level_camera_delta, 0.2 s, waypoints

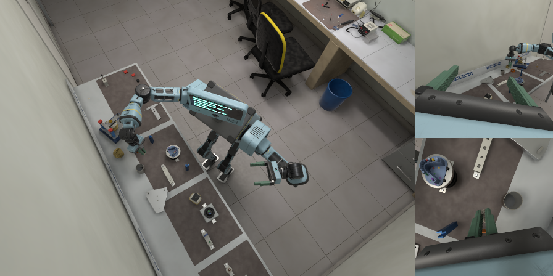R -345 1554 686, 30 94 -14, -44 0 -90, 8. L 294 1240 440, -100 7 -6, -3 33 94, 110. Base. Camera 2513, 4 89 46, 100 -4 0

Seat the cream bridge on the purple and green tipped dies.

R580499527500466500497 L500500500500500500500 B500500500
